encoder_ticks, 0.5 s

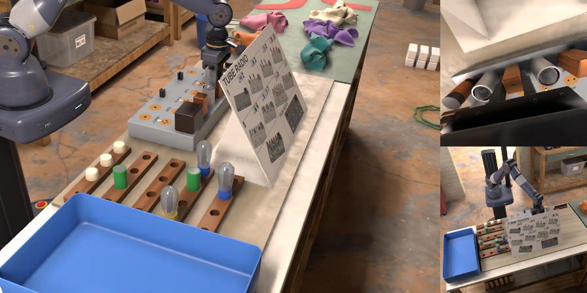R joints -38 52 66 0 61 31, 495 341 104, 0 0 -100, 12 -99 0, 31. Torso joints 512. Base. Camera 1073 -789 750, -36 74 -57, 89 46 4
1616,2641,2803,2049,2744,2404,31,512,0,0,2048

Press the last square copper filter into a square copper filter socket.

1616,2639,2805,2049,2744,2404,41,513,0,0,2048
